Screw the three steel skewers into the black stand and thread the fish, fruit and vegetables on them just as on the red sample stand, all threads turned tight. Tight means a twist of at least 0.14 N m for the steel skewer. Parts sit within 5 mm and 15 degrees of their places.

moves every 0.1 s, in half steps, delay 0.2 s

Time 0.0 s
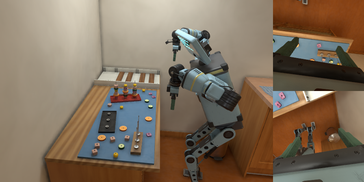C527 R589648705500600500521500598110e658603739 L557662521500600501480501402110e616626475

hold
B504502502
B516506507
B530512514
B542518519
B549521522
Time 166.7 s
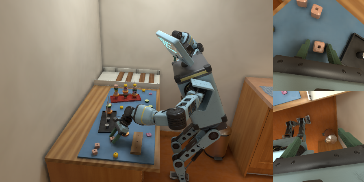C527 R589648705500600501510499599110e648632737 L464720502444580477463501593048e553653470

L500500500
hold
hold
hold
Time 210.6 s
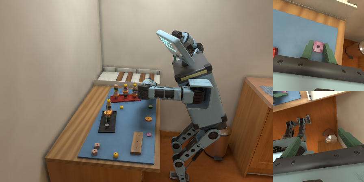C527 R589648705499600501511499599110e647631738 L533720669502571570600501496031e515659558

L499482497e498478496
L494462491
L483452469
L470452445500498500500
L459458425500496500500e495458419
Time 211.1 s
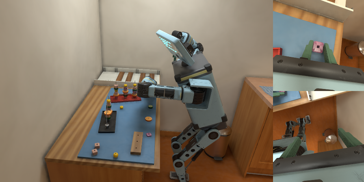C527 R589648705499600501510499599110e647631738 L532714667502571571600501496031e515655557

L452464415e499460410
L448466410498496499500e505464401
L448468410e511472403
L450462411500496500500e518474403
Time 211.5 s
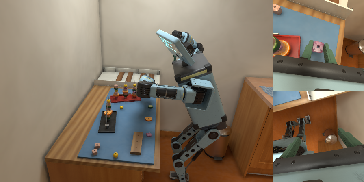C527 R589648705500600501511499599110e647631738 L523705650500571571600501498031e514647540

L450466411e523486404
L448466410500498500500e528494407
L447466412500496500500
L447466412500496500500
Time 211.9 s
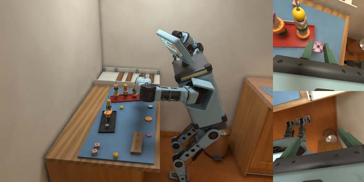C527 R589648705499600501511500599110e647631738 L510697628498571571600501501031e519642514

L450466411500496500500
L448466410
L447466412500496500500
L447466412
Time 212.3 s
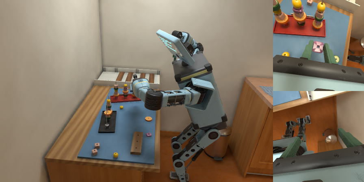C527 R589648705499600501511500599110e647631738 L499689608496571571600501504031e527644497

L448466410497496501500e536502452
L448466410e532498461
L447466412500496500500e531498466
L445466411
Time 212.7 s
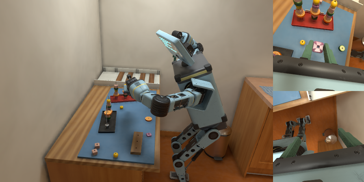C527 R589648705500600501510499599110e647632737 L488682588494571570600501507031e535645486

L446474409500496500500
L445480408
L445478408499496502500
L446484406500494500500
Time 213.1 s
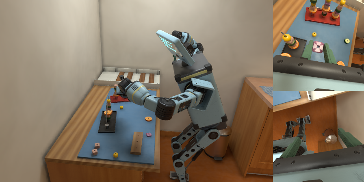C527 R589648705500600501511499599110e647631738 L478676571493571570600501510031e539646482

L444488405e504494498
L443490407500496500500
L445492408499496502500
L447498412497496501500
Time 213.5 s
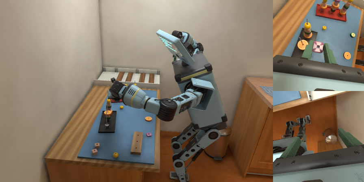C527 R589648705499600501511499599110e647631738 L465672547490570570599501513031e541646480

L451496420500496500500
L462498439500496500500
L474500460
L486500481
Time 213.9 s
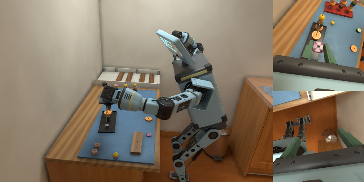C527 R589648705499600501511499599110e647631738 L455672530489570570599500516031e537646484

hold
hold
hold
L499504516
L496508534
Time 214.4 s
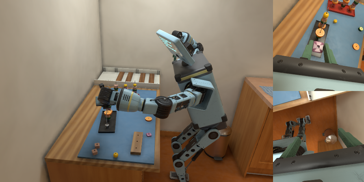C527 R589648705499600501511499599110e647631738 L453672527488571570599501516031e536646486

L496514544
L496518541
L498522528
L499522512
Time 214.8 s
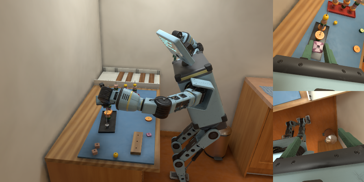C527 R589648705499600501511499599110e647631738 L452674534488571570599501516031e534647487

L499522502
L499522497
L500528500
L500538500
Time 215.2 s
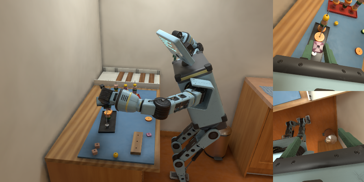C527 R589648705499600501511499599110e647631738 L452679537488571570599501516031e534649487

L500558500e503516495
L500574500
L500582500
L500584500
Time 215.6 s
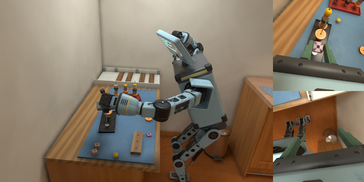C527 R589648705499600501510499599110e647632738 L452689537488571570599501516031e535653486

L497578501
L497566501
L500548500
L499532502
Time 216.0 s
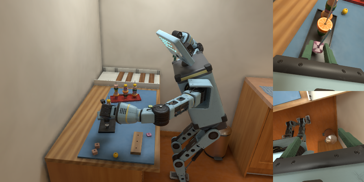C527 R589648705499600501510499599110e647631738 L452705537489571570599501516031e535659486

L500514500
L500504500500498500511
hold
L500500500500500500500
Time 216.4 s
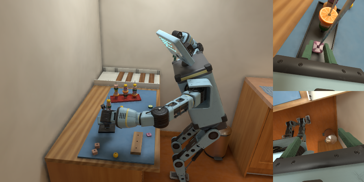C527 R589648705499600501511499599110e647631738 L452712537488571570599501516031e534663487

hold
hold
hold
L501488484
L510478468500502500528
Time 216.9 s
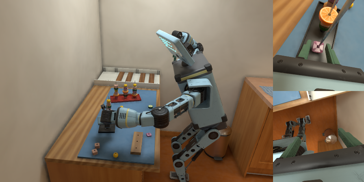C527 R589648705499600501511499599110e647631738 L452712537488571570599501516042e534663487

L536474459500506500500
L563478458500512500500
L590488472500518500500e560488445
L607498494500524500500e564488447
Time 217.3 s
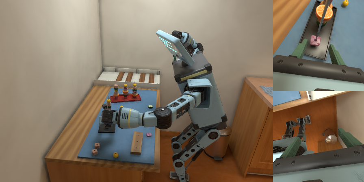C527 R589648705500600501511499599110e647631738 L460707529491571570599501512070e541660480

L611502519500528500500e560492456
L609502536500530500500
L604504553500532500500
L599506561499532497500
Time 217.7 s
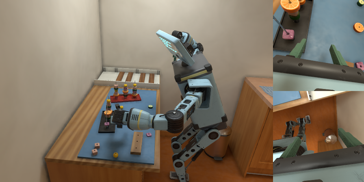C527 R589648705499600501510499599110e647632738 L480707530502571570600502495070e551659472

L594504568499532497500
L592504571501532498500
L588506573500530500500
L585506574500530500500e484498509
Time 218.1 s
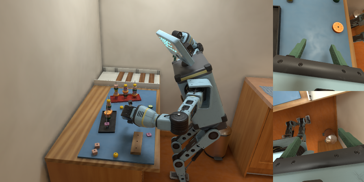C527 R589648705500600501511499599110e647632738 L503708546521571567595501469070e557659468

L580504570501528498500
L572504565500524500500
L555504550500520500500
L536500532501514498500
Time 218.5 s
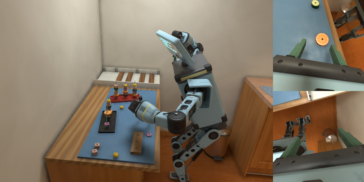C527 R589648705500600501510499599110e647632738 L519709560533571562588501452070e554659470

L517500514
hold
L500500500500500500500
hold
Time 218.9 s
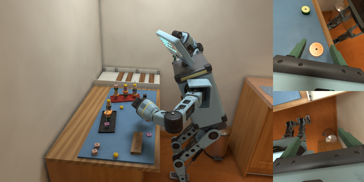C527 R589648705500600501511499599110e647632738 L525709566538571559584501445070e550660472

L499502502
L499512502
L500524500
L500536500
L499542502
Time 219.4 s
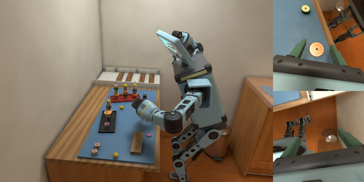C527 R589648705499600501511499599110e647632738 L525711566538571559584501445070e550661473

L499538502
L498526499
L500514500
L500504500
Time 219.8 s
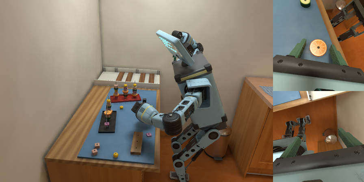C527 R589648705499600501511499599110e647632738 L525720566539571559584500445070e549664473

hold
L500500500500500500478
L500500500
hold
hold
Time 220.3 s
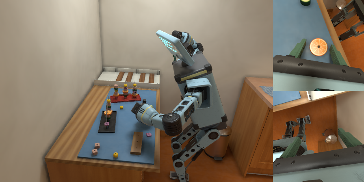C527 R589648705499600501511499599110e647632738 L525720566538571559584501445063e549664473

hold
hold
L498482499e502488497
L493462495500498500500e502478497
L476450486500492500500
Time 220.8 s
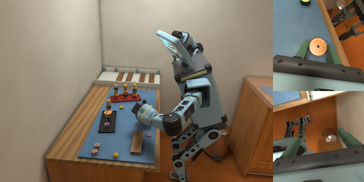C527 R589648705499600501511499599110e647632738 L525720566538571559584500445050e549664473

L455446474500486500500
L433446463500480500500
L422450455500478500500
L418452453500476500500
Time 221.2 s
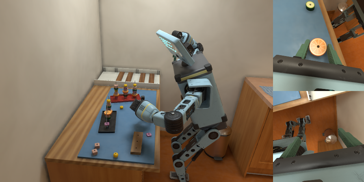C527 R589648705499600501511499599110e647632738 L518709562534571562588501452050e552659471

L417454455500474500500
L417454455500476500500
L417452455500476500500
L418454453500474500500e487480508
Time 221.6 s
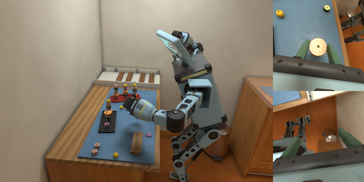C527 R589648705499600501511499599110e647632738 L502700553523571567594500467050e552657471

L418454453500474500500
L417454452499476502500
L415454453499476502500
L417454455500476500500
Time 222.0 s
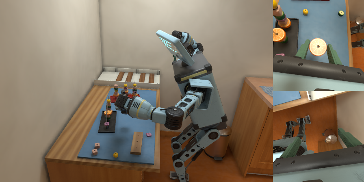C527 R589648705499600501510499599110e647632738 L482688541509571570599500487050e548653474

L418454453500476500500
L422458455500476500500
L431462459499478502500
L447470471499484502500
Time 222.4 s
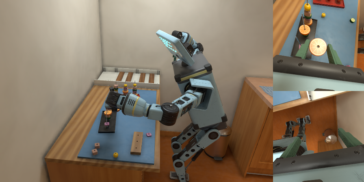C527 R589648705499600501511499599110e647632738 L464678530496571571600500505050e541650480

L465480480500490500500
L482490490500494500500
L495498497
hold
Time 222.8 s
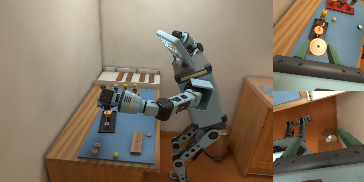C527 R589648705499600501511499599110e647632738 L454672524489571570599500516050e536647485

L500502500
L498502503
L497504518
L496506534e497496505
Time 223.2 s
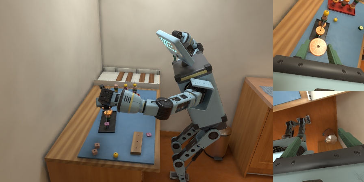C527 R589648705499600501511499599110e647632738 L454672525488571570599500516050e536647485

L494508547e492496509
L492510550e493500510
L494520540
L497522522
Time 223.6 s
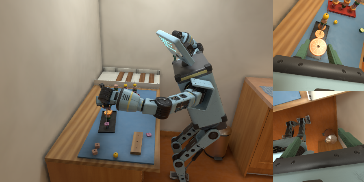C527 R589648705499600501511499599110e647631738 L453674532488571569599500516050e535647486

L500524507
L500520500
L500522500
L499530502
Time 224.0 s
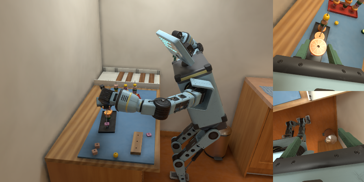C527 R589648705499600501510499599110e647632738 L452678536488571569599501516050e534649487

L500548500
L498564499
L498578499
L500582500
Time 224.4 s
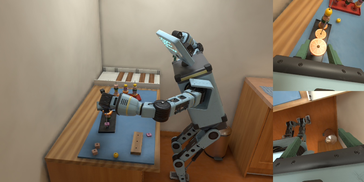C527 R589648705499600501511499599110e647632738 L452689536488571569599500516050e535653486

L499578502
L499566502
L499548502
L499532502
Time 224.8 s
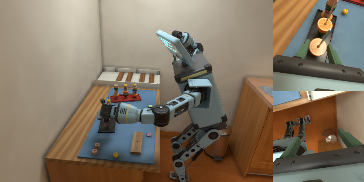C527 R589648705499600501511499599110e647632738 L452704536488571569599500516050e535659486

L499514502
L499504502500500500512
hold
hold
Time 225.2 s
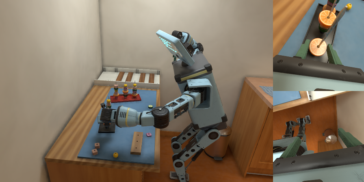C527 R589648705499600501511499599110e647632738 L452710536488571569599501516050e535663486

hold
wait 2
L503490485
L505476472e511482488
L505450465
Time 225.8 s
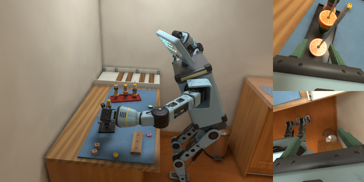C527 R589648705499600501511499599110e647632738 L452710536488571569599500516062e535662486

L506428467
L505414479
L502404494
L500400500
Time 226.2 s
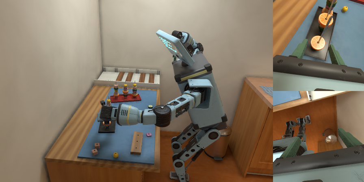C527 R589648705499600501511499599110e647632738 L453700530488571570599501516062e537658484

L500400500
L501408498
L500418500e496460512
L500438500
